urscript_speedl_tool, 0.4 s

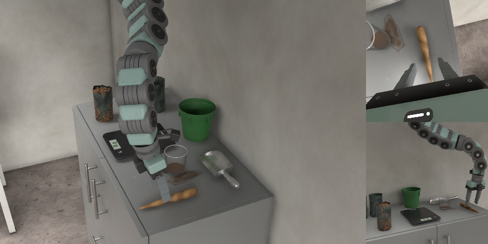R -46 796 976, 22 97 11, 43 1 -90, 60. Camera 850, 1 51 86, 100 -2 0

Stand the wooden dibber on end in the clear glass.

speedl(in_tool([0.001, -0.001, 0.087, -0.01, 0.00, 0.00]), a=5)
rq_move(163)
